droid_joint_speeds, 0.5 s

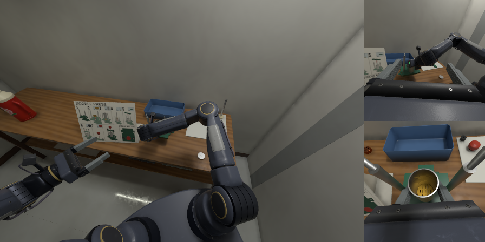R joints 6 75 54 94 57 -88 112, 589 -33 156, 66 -30 -69, -41 -91 0, 57. L joints 31 5 -9 128 71 81 43, 374 205 371, 51 -86 -7, -85 -51 12, 110. Torso joints 535. Base. Camera 48 -24 787, 64 -21 -74, -31 -95 0

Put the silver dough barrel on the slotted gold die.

[0.00, 0.00, 0.00, 0.00, 0.00, 0.00, 0.00, 0.36, 0.00, 0.00, 0.00, 0.00, 0.00, 0.00, 0.00, 0.00, 0.000, 0.000, 0.000, 0.000]
